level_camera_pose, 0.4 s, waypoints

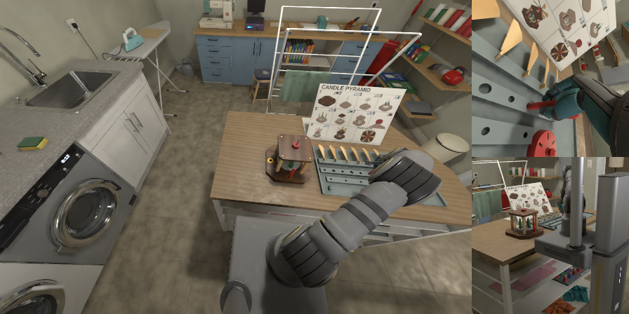R 670 640 388, 23 96 -14, 51 0 86, 9, tips 13 28 105, 20 50 105, 6 49 106. Base. Camera 709, 0 81 58, 100 0 0
R668660347523596486551500586009t500500500i500500500m500500500 B500500500

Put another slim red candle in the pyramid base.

R668657347522597487550500586000t500508498i499498499m499495498 B500501500
